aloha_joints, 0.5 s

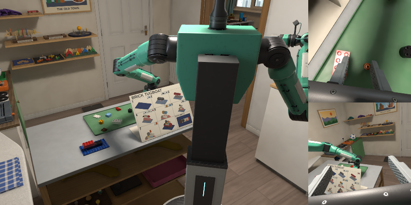R joints 13 32 31 129 -66 84 -26, 429 -290 1396, 34 94 -7, 94 -34 -2, 110. L joints 52 45 -86 72 71 -89 2, 504 421 863, -42 23 -88, 48 88 0, 42. Torso joints 857. Base. Camera -1009 79 1700, 87 16 -46, 18 -98 -1
[0.911, 0.792, -1.500, 1.257, 1.244, -1.546, 0.036, 0.38, 0.228, 0.555, 0.537, 2.253, -1.161, 1.471, -0.454, 1.00, 0.857, 0.000, 0.000, 0.000]

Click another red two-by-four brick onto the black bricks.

[0.894, 0.751, -1.498, 1.298, 1.238, -1.557, 0.119, 0.38, 0.227, 0.554, 0.537, 2.253, -1.161, 1.472, -0.455, 1.00, 0.857, 0.000, 0.000, 0.000]
